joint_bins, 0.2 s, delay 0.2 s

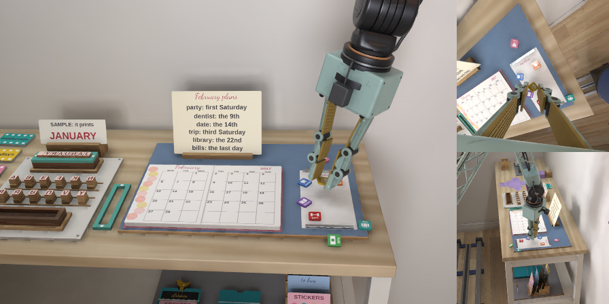R joints -19 43 116 42 16 41, 706 306 68, 8 23 -97, -87 -46 -18, 27. Torso joints 149. Base. Camera -29 703 622, 83 -22 -52, -29 -96 -5

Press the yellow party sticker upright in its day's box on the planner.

120 134 107 86 145 117 31 128 128 128 128
